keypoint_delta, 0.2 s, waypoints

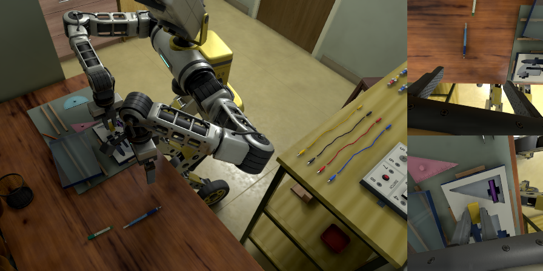R -268 847 719, 0 100 0, 81 0 59, 18. L -104 682 450, 0 100 0, -47 0 88, 110. Base. Camera 1586, 7 77 63, 100 -9 0

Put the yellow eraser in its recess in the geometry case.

R557501471505500502493500497 L500500500500499500500500500
